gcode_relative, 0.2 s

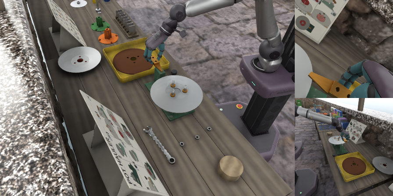R 672 -30 959, 0 0 -100, 98 21 0, 22, tips 15 28 124, 23 65 125, 6 65 125, -10 43 56, -22 42 51. Base. Camera 916 858 1674, -16 -66 -73, -98 22 1

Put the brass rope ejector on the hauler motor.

G91 G1 X-8.9 Y1.0 Z-15.1 A0.0 B0.0 C0.8 S6.9
